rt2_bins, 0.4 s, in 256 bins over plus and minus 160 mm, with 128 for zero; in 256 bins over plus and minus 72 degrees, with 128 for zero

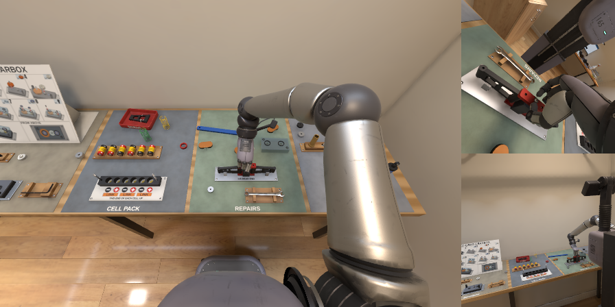R 443 -57 66, 0 0 -100, -99 14 0, 8, tips 14 25 90, 15 54 92, 6 36 62, -8 34 56. Base. Head 0 56. Camera 123 -1 619, 56 0 -83, 0 -100 0

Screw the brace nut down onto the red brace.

0 128 128 128 128 128 128 254 129 132 128 129 123 128 128 128 128 128 128 128 128 128 128 128 128
